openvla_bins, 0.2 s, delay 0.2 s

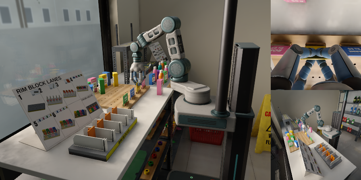R 20 -48 1537, 4 95 31, -90 17 -40, 4, tips 0 -11 155, 11 0 156, 0 11 156, -11 0 156. Base. Camera 1395, -4 -95 -31

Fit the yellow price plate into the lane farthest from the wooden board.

122 117 97 128 128 128 0 128 128 128 128 128 128 128 128 128 128 128 128 128 128 128
